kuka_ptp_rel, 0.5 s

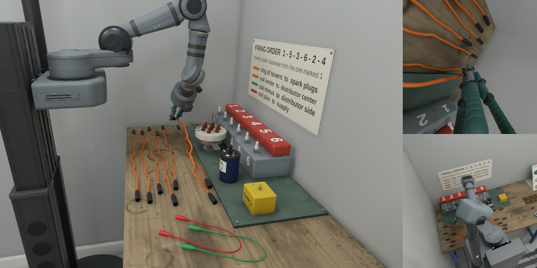R joints -22 30 58 129 68 47 6, 440 215 114, -11 66 -75, -92 21 32, 20. Torso joints 931. Base. Camera 174 -991 515, 29 88 -37, 95 -31 3

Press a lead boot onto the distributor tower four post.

PTP_REL {A1 3.85, A2 -13.75, A3 -15.77, A4 -1.33, A5 -20.70, A6 -9.92, A7 27.14}
GRIP(10.4)
